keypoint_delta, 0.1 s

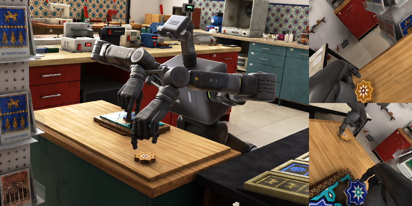R -51 416 1348, 0 100 0, -36 0 -93, 33, tips 15 13 124, 15 78 125, 7 45 63, -10 43 56, -22 42 51. L 0 425 1116, 0 100 1, 72 -1 70, 43, tips 15 -7 124, 15 -87 126, 6 -43 74, -10 -40 66, -22 -39 59. Base. Camera 489, 2 26 97, 100 -7 0

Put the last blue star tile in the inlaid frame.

R518502497497500484506500514t501518497i502483497m500500500r500500500l501499501 L504506484495500496504499500t500500500i500500500m500500500r500500500l500500500 B500500500
